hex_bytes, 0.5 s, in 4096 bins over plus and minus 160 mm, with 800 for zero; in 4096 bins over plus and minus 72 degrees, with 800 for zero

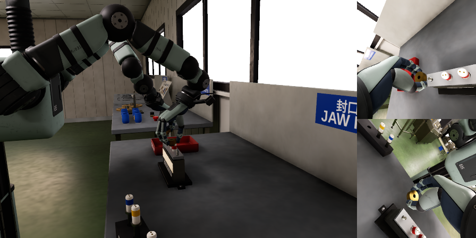R -26 210 785, 0 100 2, -93 0 -36, 22, tips 13 21 104, 20 55 106, 5 57 105, -8 35 47. L -50 222 996, -1 100 1, -69 0 -72, 22, tips 13 -20 104, 19 -55 105, 5 -55 105, -8 -35 47. Base. Camera 1231, 0 18 98, 100 3 0

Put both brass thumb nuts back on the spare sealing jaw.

6586888D97FA80955CE9880080080080080080080080080080080080082B7F384A8038077E1E7D800800800800800800800800800800800800800800800
